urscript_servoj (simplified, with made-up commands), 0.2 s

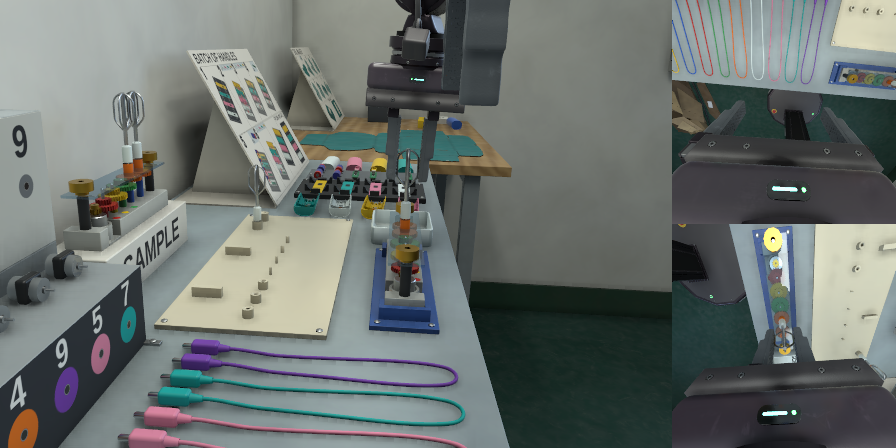R joints 102 46 -118 122 -69 -5 74, 389 -176 940, 4 0 -100, 100 -1 4, 26. L joints 153 18 -147 132 -33 29 -173, 367 131 1063, 0 0 -100, 0 -100 0, 110. Torso joints 786. Base. Camera 416 529 1082, 8 -95 -29, -100 -9 2
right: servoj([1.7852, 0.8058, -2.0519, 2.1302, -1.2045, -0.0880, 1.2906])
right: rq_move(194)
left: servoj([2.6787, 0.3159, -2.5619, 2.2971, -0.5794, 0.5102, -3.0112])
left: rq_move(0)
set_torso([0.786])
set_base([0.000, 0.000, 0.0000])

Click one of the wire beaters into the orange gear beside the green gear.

right: servoj([1.7859, 0.8078, -2.0524, 2.1352, -1.2069, -0.0922, 1.2933])
right: rq_move(159)
left: servoj([2.6800, 0.3165, -2.5611, 2.2989, -0.5798, 0.5099, -3.0103])
set_base([0.000, 0.000, 0.0002])
